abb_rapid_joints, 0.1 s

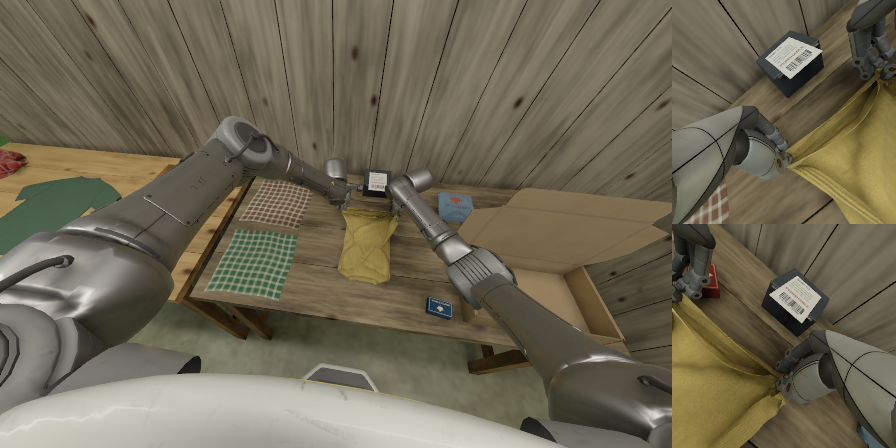R joints 46 12 -32 56 26 -68 26, 757 -132 39, -25 0 -97, 96 13 -25, 0, tips 19 52 131, 29 62 136, 5 58 134, -12 54 131. L joints 82 21 -121 64 77 -30 73, 751 72 44, -25 0 -97, -96 11 25, 0, tips 19 -53 130, 23 -65 137, 6 -57 134, -11 -55 132. Torso joints 842. Base. Head 9 52. Camera 133 11 734, 61 9 -79, 15 -99 0
T_ROB_R: MoveAbsJ [45.6,11.8,-32.1,56.3,25.6,-68.2,25.8], vmax, fine, tool0;
T_ROB_R: g_MoveTo 0.0;
T_ROB_R: Set_thumb [19.1,52.0,130.8];
T_ROB_R: Set_index [28.6,61.9,136.0];
T_ROB_R: Set_middle [5.4,57.6,134.1];
T_ROB_R: Set_ring [-11.6,54.4,131.4];
T_ROB_L: MoveAbsJ [81.6,21.4,-120.7,64.2,76.8,-30.4,72.5], vmax, fine, tool0;
T_ROB_L: g_MoveTo 0.0;
T_ROB_L: Set_thumb [19.3,-53.0,130.5];
T_ROB_L: Set_index [23.2,-65.3,136.7];
T_ROB_L: Set_middle [6.1,-57.2,134.2];
T_ROB_L: Set_ring [-11.1,-54.8,131.5];
Set_torso [842.0];
Set_base [0.0,0.0,0.0];
Set_head [8.6,51.6];

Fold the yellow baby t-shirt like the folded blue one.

T_ROB_R: MoveAbsJ [45.4,11.7,-31.4,56.8,26.4,-67.8,25.6], vmax, fine, tool0;
T_ROB_R: Set_thumb [22.0,79.3,114.6];
T_ROB_R: Set_index [21.3,37.7,124.9];
T_ROB_R: Set_middle [5.4,47.6,129.0];
T_ROB_R: Set_ring [-11.6,54.3,131.4];
T_ROB_L: MoveAbsJ [81.8,21.8,-120.0,65.0,76.2,-29.8,73.4], vmax, fine, tool0;
T_ROB_L: Set_thumb [19.3,-61.0,127.5];
T_ROB_L: Set_index [23.2,-49.3,131.7];
T_ROB_L: Set_middle [6.1,-54.2,133.2];
Set_base [0.1,0.1,0.0];
